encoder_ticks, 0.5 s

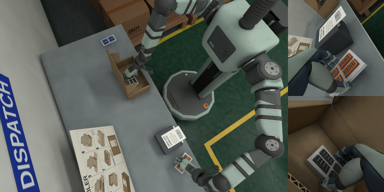R joints 119 -2 8 105 7 23 1, 540 -156 20, 0 -1 -100, 100 4 0, 51, tips 13 6 104, 18 70 105, 3 70 105, -10 70 102. L joints 92 61 65 59 50 -46 -147, 502 423 42, 1 -1 -100, -39 92 -2, 48, tips 13 -8 105, 18 -68 105, 3 -68 105, -11 -68 102. Torso joints 724. Base. Camera 681 249 977, -16 -26 -95, -89 45 3
3403,2030,2136,3240,2132,2306,2063,51,13,6,104,18,70,105,3,70,105,-10,70,102,3096,2741,2792,2715,2623,1520,374,48,13,-8,105,18,-68,105,3,-68,105,-11,-68,102,724,0,0,2048

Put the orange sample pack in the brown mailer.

3521,2037,2147,3297,2140,2244,2069,67,13,-1,104,18,79,105,3,79,105,-10,79,102,3096,2742,2792,2717,2623,1521,374,33,13,-28,103,18,-57,104,3,-62,104,-11,-67,102,724,0,0,2048
